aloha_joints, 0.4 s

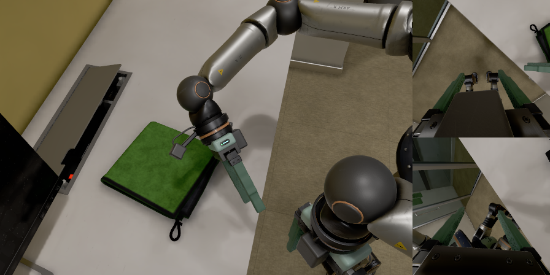R joints 66 62 -71 86 -49 75 22, 443 -215 103, -9 78 -62, -18 -62 -76, 80. L joints 105 1 -89 64 103 -98 65, 473 -31 213, 0 0 -100, 0 -100 0, 80. Torso joints 243. Camera 708 74 798, -30 -53 -79, -86 50 0
[1.838, 0.010, -1.550, 1.116, 1.803, -1.708, 1.126, 1.00, 1.148, 1.089, -1.234, 1.509, -0.863, 1.315, 0.379, 1.00, 0.243]

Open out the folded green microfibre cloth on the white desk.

[1.836, 0.010, -1.551, 1.119, 1.802, -1.706, 1.127, 1.00, 1.351, 1.045, -1.399, 1.500, -1.218, 1.435, 0.172, 1.00, 0.244]
